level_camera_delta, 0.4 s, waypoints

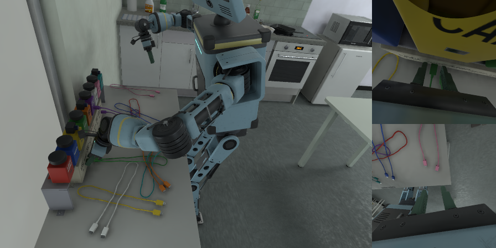R -135 592 1354, 35 91 -24, -5 27 96, 34. L -309 750 655, -50 86 -6, -11 0 99, 34. Base. Camera 798, 8 62 78, 99 -13 0

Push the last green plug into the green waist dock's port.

R500500500 L509487502500500500500
